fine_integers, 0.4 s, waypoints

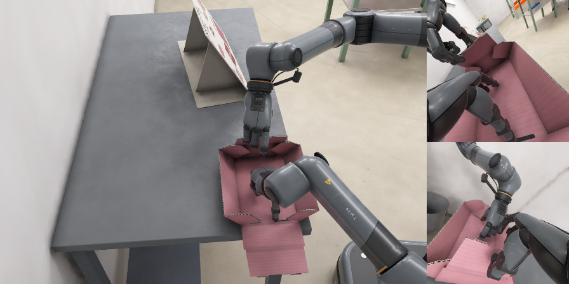R 597 -18 112, 1 10 -100, 10 99 10, 28, tips 17 16 108, 27 77 109, 6 44 75, -13 40 66. L 570 76 14, 2 -2 -100, -34 94 -2, 70, tips 16 13 121, 29 -103 125, 6 -44 74, -13 -40 66. Base. Camera 628 674 845, 9 -68 -72, -99 -10 -3
59745,-1783,11179,1631,31299,1514,2828,1723,1577,10776,2678,7737,10867,560,4373,7477,-1313,4048,6642,57037,7589,1406,-5330,30830,-316,6956,1577,1275,12119,2875,-10302,12453,560,-4361,7397,-1310,-3997,6596,0,0,0

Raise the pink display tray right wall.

60639,-6407,11165,1632,31313,1532,2911,1718,1479,10773,2670,7746,10866,560,4374,7455,-1318,4048,6720,56997,7839,133,-5362,30914,-312,5460,1722,873,12274,2855,-10212,12508,560,-4364,7321,-1320,-3990,6600,-2,0,1
